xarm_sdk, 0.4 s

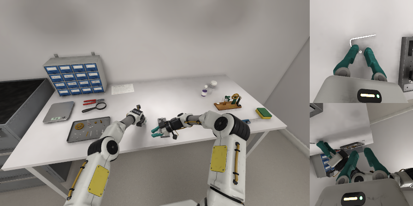R 532 -95 834, 9 84 -53, -99 11 1, 14. L 691 -35 770, 48 -16 -87, -32 -95 -1, 14. Camera 29 -16 1493, 76 -13 -64, -17 -99 0
right.set_servo_cartesian([532.4, -95.0, 833.8, 179.4, 57.8, -96.6])
right.set_gripper_position(160)
left.set_servo_cartesian([691.4, -35.0, 769.6, -179.5, -30.1, -19.1])
left.set_gripper_position(165)

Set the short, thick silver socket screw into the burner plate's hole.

right.set_servo_cartesian([532.1, -95.1, 833.9, 179.4, 57.8, -96.5])
left.set_servo_cartesian([691.9, -34.5, 768.1, -179.5, -30.2, -19.2])
left.set_gripper_position(142)
